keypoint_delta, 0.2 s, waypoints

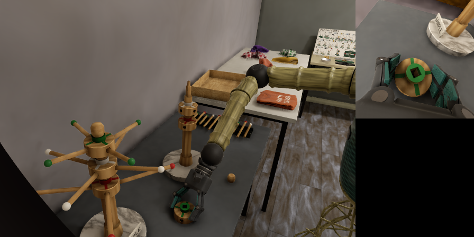R 33 725 649, -46 67 -58, -78 0 62, 77. Camera 756, 1 47 88, 100 -2 0

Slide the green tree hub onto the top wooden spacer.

R501491502492499506507499495
